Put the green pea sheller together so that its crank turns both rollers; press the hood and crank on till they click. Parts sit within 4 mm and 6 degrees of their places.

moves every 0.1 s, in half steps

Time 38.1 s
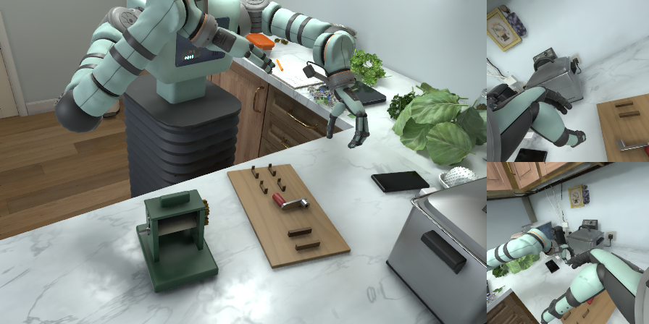C536 R512573447549558565577507437081t513490603i518589604m503590605e422602423 L566608429484595474427506568044t513489604i518433605m503432605e575582527

hold
hold
hold
hold
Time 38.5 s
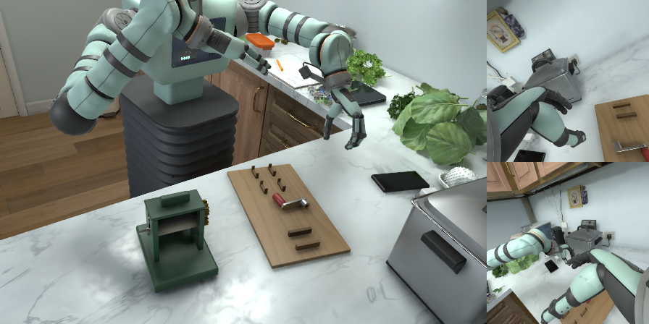C536 R510573446549558566577507437081t513490603i518589604m503590605e422602423 L565608428485596475427506568044t513489604i518433605m503432605e575582527

hold
hold
hold
R502508496499506501500t500504501i500496501m500496500 L497494514499502501500t500495500i500504500m500504500
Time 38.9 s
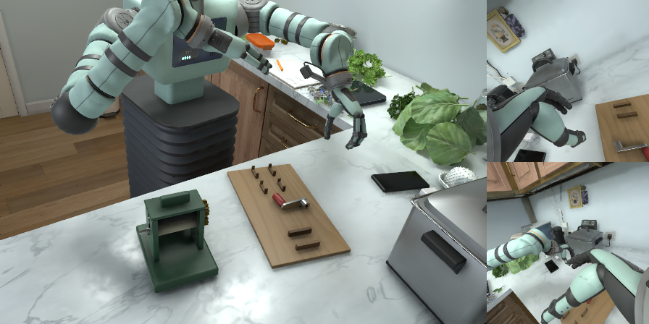C536 R511573446549558565577507436081t513490603i518589604m503590605e422602423 L565608428484595475427506568043t513489604i518433605m503432605e575582527

R512520492496514504500t500510501i500490501m500490500 L499492531498504504500i500505500m500505500
R520532489491524511500t500511501i500488501m500488500 L499488552495506510500t500495500i500505500m500505500
R525542488490536515500t500513500i500488500m500488500 L499484566494508514500t500496500i500505500m500505500
R526546487488546519500t500511500i500489500m500488500 L498480578492510515500i500502500m500501500
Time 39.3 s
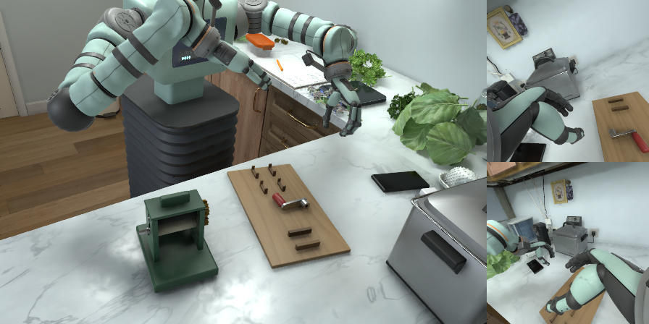C536 R515582442556566550560509421060t513503605i518575606m503576605e421599422 L564606440476593472430504572032t513483605i518439605m503439605e581583536

R525546485488550522500t500511500i500489500m500488500e523458490 L495480583492512518500t501486497i500509498m500505499
R525546485491552525500t500502500i500497500m500495500e533440489 L495480586492514521500t499500500i500501500m500501500
R526548484492552527500t500511499i500495499m500498499e540418490 L497482585495514521500t500490498i500507499m500504499
R526548484495552527500t500501500i500498500m500498500e550408495 L497482579495512518500t499505501i500497501m500500501
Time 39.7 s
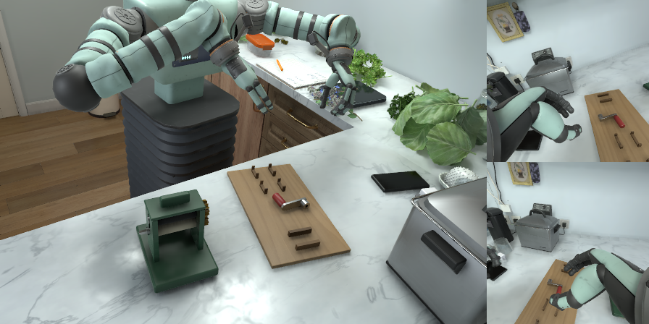C536 R521594437556579523523511403043t513512604i518567605m503569605e427586420 L563602457461587469437499578021t513476603i518444605m503441605e588585555

R523548484498552527500t500504500i500496500m500495500e564408504 L497482571497510517500
R525550483500552527500t500502500e573418511 L497486552498508513500
R523550481503552527500t501512498i500493499m500497499e581430520 L497490535m500499500
R522552482507552529500t500501500i500499500m500499500e584444526 L496494520500502503500
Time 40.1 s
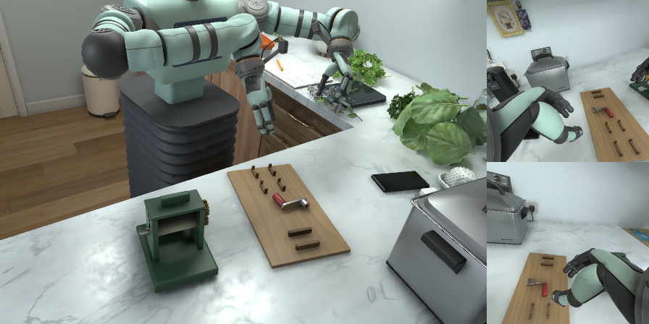C536 R527606432544590504482513403032t513518604i518562605m504564605e442568422 L563599468454583469440496580028t512481604i518441605m503441606e590585567

R522552482510552526500t500507499i500494499m500497499e584456531
R522552482512550525500t499496501i500502501m500500501e581472534
R521552481513550523500i500502500e579492536
R521552481516550520500e575516534
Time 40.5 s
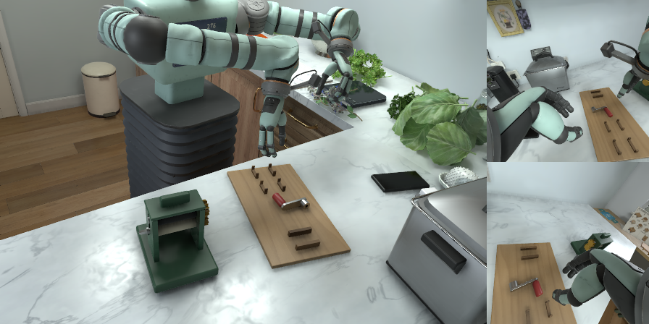C536 R532618428527596499443515419034t512517604i518563605m503564605e460562430 L562599468453583470441496580028t512481604i518440605m503440605e590585568

R519552482518550516500
R516554482519548515500
R516556482519544512500
R515556484515534508500
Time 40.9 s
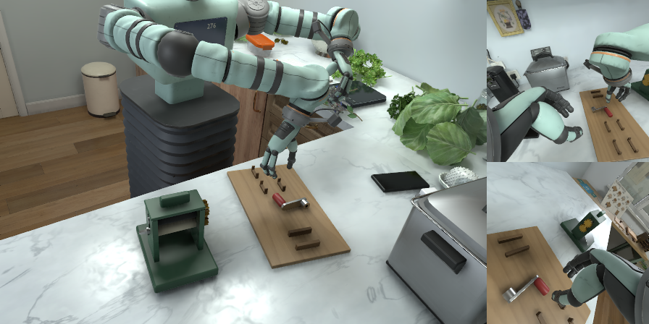C536 R536631424517598506418517446035t512516605i518564605m503564606e474570437 L562599468453583470441496580028t512481604i518440605m503440605e590585568

R512554486510524505500
R506544489504514502500
R503530492501506499500
R500514497
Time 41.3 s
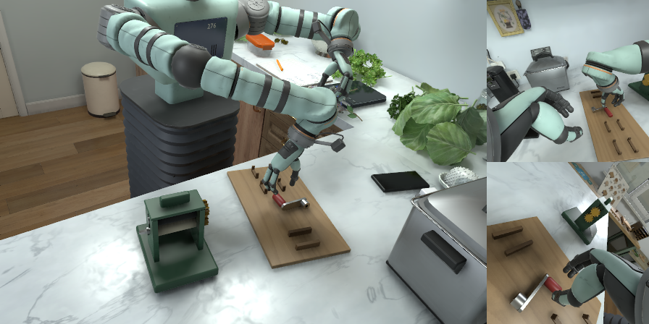C536 R538640422516598508413518455035t512516605i518564605m503564606e480578442 L563599468453583470441496580028t512481604i518440605m503440605e590585568

R497504500
hold
L497498500
R497496500
hold
L496496498
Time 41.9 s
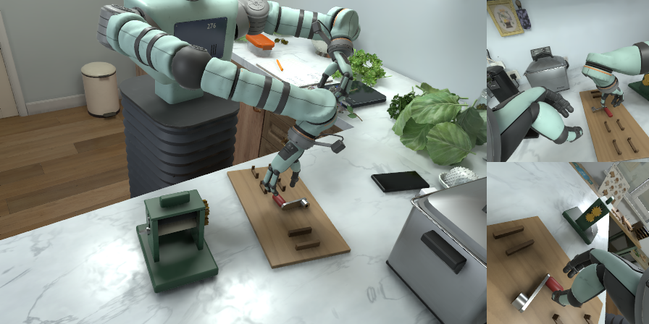C536 R538640422516598508413518455035t512516605i518564605m503564606e480579442 L563599468453583470441496580028t512481604i518440605m503440605e590585568

hold
hold
hold
R496516501499500501500t500502500m500499500
